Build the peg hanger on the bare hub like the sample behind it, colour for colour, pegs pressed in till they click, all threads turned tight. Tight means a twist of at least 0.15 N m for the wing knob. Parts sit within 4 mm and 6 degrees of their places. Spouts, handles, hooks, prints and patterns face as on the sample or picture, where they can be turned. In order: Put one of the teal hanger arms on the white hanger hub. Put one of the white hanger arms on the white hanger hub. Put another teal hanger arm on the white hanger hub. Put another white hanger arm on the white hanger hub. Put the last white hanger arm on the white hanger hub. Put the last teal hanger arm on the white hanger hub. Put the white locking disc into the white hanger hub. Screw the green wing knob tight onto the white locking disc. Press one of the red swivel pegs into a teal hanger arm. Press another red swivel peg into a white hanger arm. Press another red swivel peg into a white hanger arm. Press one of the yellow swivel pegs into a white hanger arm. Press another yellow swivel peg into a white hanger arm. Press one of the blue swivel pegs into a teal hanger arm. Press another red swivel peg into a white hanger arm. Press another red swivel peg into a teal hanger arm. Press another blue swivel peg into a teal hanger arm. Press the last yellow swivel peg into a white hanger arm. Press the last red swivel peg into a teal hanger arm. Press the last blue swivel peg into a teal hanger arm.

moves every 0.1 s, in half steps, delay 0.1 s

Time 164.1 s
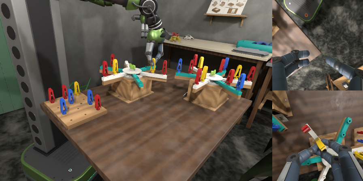C525 R523548435497599484423487437000t500498640i512517647m488493640e430467418 L515535533500600500499500600038t500528630i512473631m488474631e430475509

Rt500527480m500484489
hold
R489518498
R492512500502490502500
R496504501500480500500
R496504501500480498500
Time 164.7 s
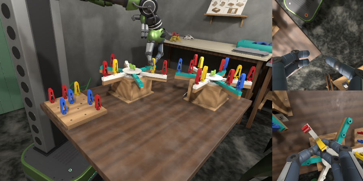C525 R523548435498599484425487435000t500499639i512518647m488493639e430467418 L515535533500600500499500600038t500528630i512473631m488474631e430476509

Rm500485490
R496504499
hold
hold
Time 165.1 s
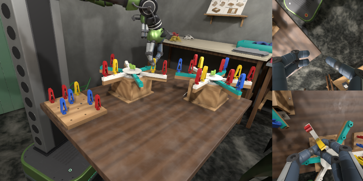C525 R524548435500599483429488430000t500499639i512518647m488493640e430467418 L516535532500600500499500600038t500528630i512473631m488474631e430476509

hold
R498502500t500521486i500470487m500488492
R498500502t500508496i500489497m500496498
R498498502t500499500i500501500m500501500
R496492501t500498500i500502500m500502500
R493466497502500502500t500497500i500502500m500502500
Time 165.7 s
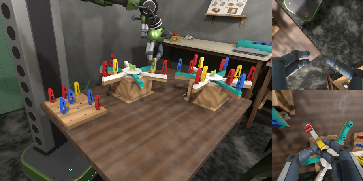C525 R524548435500599483430488430000t500497640i512520648m488494641e430467418 L516535533500600500499500600038t500528630i512473631m488474631e430476509

R490438490506500501500t500497500i500503500m500504500
R480430474514500499500t500484504i500510499m500523505
R466444456520500498500t500472505i500518498m500535506
R457468446524500499500t500472505i500513499m500535507
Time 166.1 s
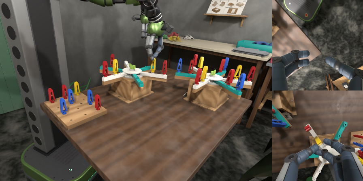C525 R522540433499599487430490430007t500491641i512526647m488501641e427469417 L516535533500600500499500600038t500528630i512473631m488474631e430475509

R460484447524500499500t500482502i500505499m500523503
R471494461518500498500i500498500m500511501
hold
hold
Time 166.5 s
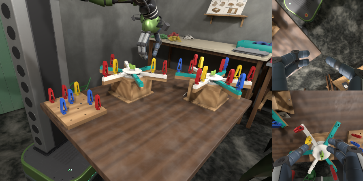C525 R517537426500600499430500429050t500467645i512534646m488532646e419472412 L516535532500600500499500600038t500528630i512473631m488474631e430475509

hold
hold
hold
hold
hold
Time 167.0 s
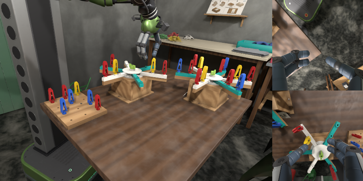C525 R517537426501600500429500429050t500466645i512533647m488533646e418472412 L516535533500600500499500600038t500528630i512473631m488474631e430475509

hold
R498500498
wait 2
R498504498
R498508498
R500514500
R501518504
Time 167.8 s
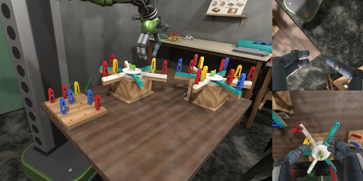C525 R517538426501600500430500429050t500466645i512533647m488533646e418472412 L516535533500600500499500600038t500528630i512473631m488474631e430475509

R499518506
R497522507500500502500t500499501
R495526505
R492528502t500498502
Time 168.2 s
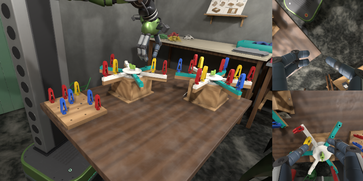C525 R517539426502600501429502429049t500467644i512533647m488533646e419472412 L515535533500600500499500600038t500528630i512473631m488474631e430475509

hold
Rt500498502
hold
hold
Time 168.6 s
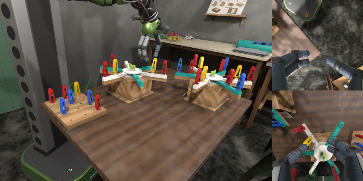C525 R518540427503600502430504429053t500463645i512533647m488533646e419472412 L515535533500600500499500600038t500528630i512473631m488474631e430475509

R489528494t500503501
R489530494
Rt500504501
R489526496t500504501
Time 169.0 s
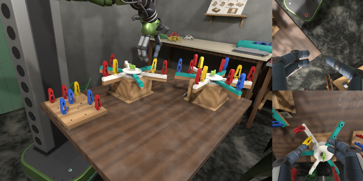C525 R518540427503600503430504429053t500463645i512533647m488533646e419472412 L515535533500600500499500600038t500528630i512473631m488474631e430475509

Rt500504501
Rt500504501
hold
hold
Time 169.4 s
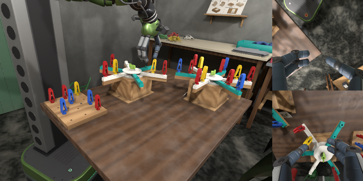C525 R518540427503600503430504429051t500465645i512533647m488533646e418472412 L515535533500600500499500600038t500528630i512473631m488474631e430475509

hold
hold
Rt500502502
R489520496t500506501i500494500m500495500
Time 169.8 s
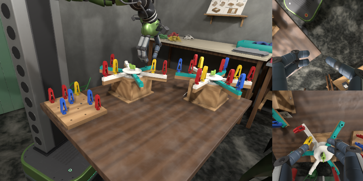C525 R518540427503600503430504429049t500467645i512533647m488533646e418472412 L515535533500600500499500600038t500528630i512473631m488474631e430475509

R489500496t500510500i500488500m500489500
R485478495493498508500t500505500m500489500
R471446490495492505500t500505500i500495500m500496500
R451426484497482503500t500501500
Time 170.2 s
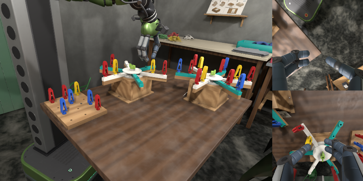C525 R517540427502600501430502429033t500474645i512524647m488524646e418472412 L516535533500600500499500600038t500528630i512473631m488474631e430476509

R416436473498470500500t500512496i500491497m500492498
R386464466498460502500t500501500i500499500m500499500
R368496460500452502500t500511497i500491498m500491498
R361514457500448502500t500497502i500503501m500501501
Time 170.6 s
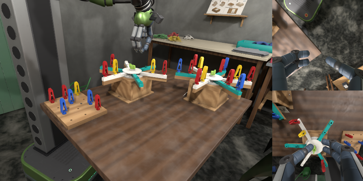C525 R507531423501600500439500421021t500481644i512518645m488520645e409474411 L516535533500600500499500600038t500528630i512473631m488474631e430476509

R361526455500448502500i500503501
R361530455500448502500
R361530457500448502500
R359530457500448500500
